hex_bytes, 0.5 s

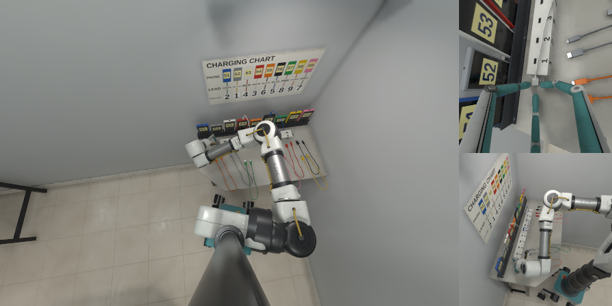R -98 1041 466, 27 85 46, -25 52 -81, 25, tips 0 -19 199, 16 9 199, -17 10 199. Base. Camera 1083, 0 93 36, 100 0 0

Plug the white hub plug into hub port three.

83F7E7900800800800DB0800800800800800800800800800800800800
